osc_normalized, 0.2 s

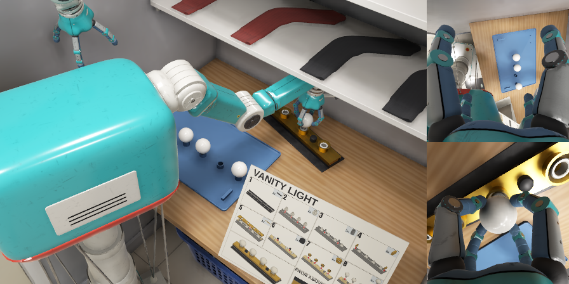R 70 -782 95, 1 4 -100, -34 94 3, 45, tips 0 -29 122, 30 0 123, 0 29 123, -29 0 123. L 272 -140 510, 32 -19 -93, 78 -50 37, 126, tips 0 73 123, 73 0 123, 0 -73 123, -73 0 123. Base. Camera -698 70 1157, 58 -36 -73, -51 -86 2

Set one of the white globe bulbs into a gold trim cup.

[-0.004, 0.002, 0.004, -0.001, -0.005, 0.105, 0.27, 0.000, -0.045, 0.010, 0.067, 0.000, 0.016, -0.003, 0.060, 0.016, -0.061, 0.000, 0.016, 0.000, 0.000, 0.000, 0.000, 0.000, 0.000, -1.00, 0.000, 0.000, 0.000, 0.000, 0.000, 0.000, 0.000, 0.000, 0.000, 0.000, 0.000, 0.000, 0.000, 0.000, 0.000]
